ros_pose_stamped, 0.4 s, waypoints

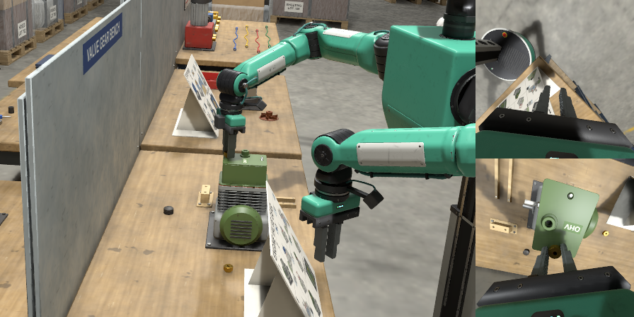R 471 -441 256, 0 0 -100, -19 98 0, 24. L 452 324 320, -1 0 -100, 92 39 -1, 19. Base. Camera 924 1455 933, -23 -91 -34, -97 23 6
right_pose: {position: {x: 0.4708, y: -0.4410, z: 0.2562}, orientation: {x: -0.095, y: 0.995, z: 0.001, w: 0.001}}
right_gripper: {position: 0.0243}
left_pose: {position: {x: 0.4517, y: 0.3236, z: 0.3200}, orientation: {x: -0.554, y: -0.832, z: 0.003, w: 0.001}}
left_gripper: {position: 0.0190}
base: {forward: 0.0000, left: 0.0000, turn_left: 0.000}

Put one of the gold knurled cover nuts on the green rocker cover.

right_pose: {position: {x: 0.4709, y: -0.4413, z: 0.2524}, orientation: {x: 0.081, y: 0.997, z: 0.001, w: 0.000}}
right_gripper: {position: 0.0000}
left_pose: {position: {x: 0.4521, y: 0.3234, z: 0.3197}, orientation: {x: -0.554, y: -0.832, z: 0.003, w: 0.002}}
base: {forward: 0.0001, left: 0.0000, turn_left: 0.000}
